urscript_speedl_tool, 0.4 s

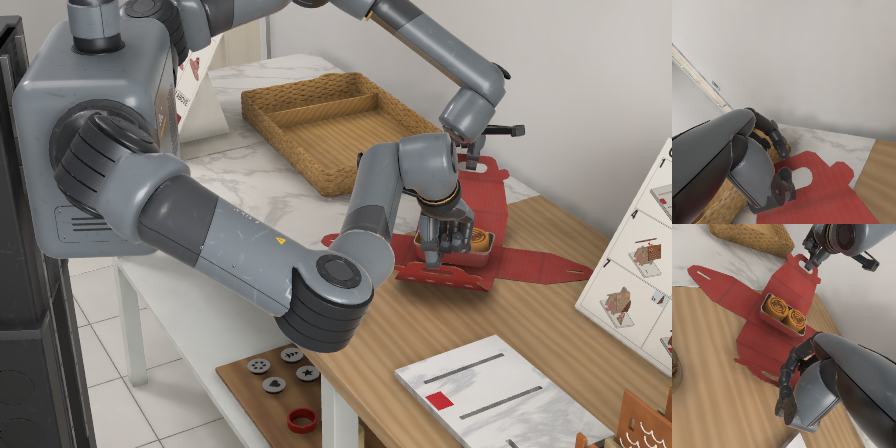R 149 806 1320, -5 98 -18, 48 18 86, 0, tips 17 38 108, 24 49 107, 6 44 69, -13 41 62. L 246 804 1705, 9 95 31, -3 32 -95, 4, tips 16 -30 110, 25 -55 108, 6 -45 64, -14 -42 57. Base. Camera 902, 0 48 87, 100 1 0

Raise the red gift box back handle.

speedl(in_tool([-0.004, -0.021, 0.058, -0.13, 0.03, -0.01]), a=5) # right
rq_move(255) # right
set_thumb([0.000, 0.004, -0.001]) # right
set_index([0.000, -0.003, -0.002]) # right
set_middle([0.000, 0.000, -0.006]) # right
set_ring([0.000, 0.002, -0.006]) # right
speedl(in_tool([0.001, -0.014, 0.060, -0.17, -0.04, 0.00]), a=5) # left
rq_move(255) # left
set_thumb([0.000, 0.000, 0.000]) # left
set_index([0.000, 0.000, 0.000]) # left
set_middle([0.000, 0.000, 0.000]) # left
set_ring([0.000, 0.000, 0.000]) # left
set_base([0.000, 0.000, -0.002])
